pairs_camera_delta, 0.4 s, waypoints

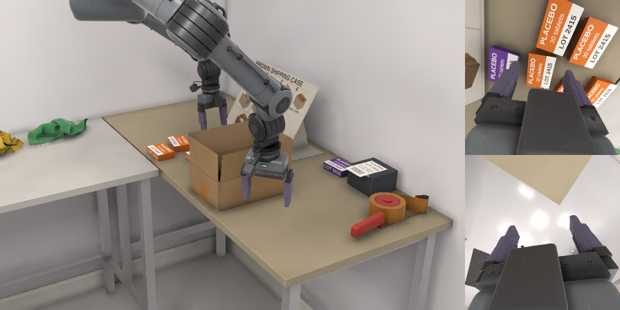R 86 104 1596, 4 85 53, 95 14 -29, 94. L -68 -111 2371, 7 94 34, -79 26 -55, 80. Base. Camera 972, 1 -91 -41

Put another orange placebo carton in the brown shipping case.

R: position x=+0 y=+0 z=+0 | L: position x=-7 y=+5 z=+15 rotation rx=-0.2 ry=-1.9 rz=+0.2 | base forward=+0 left=+0 turn_left=+0.0
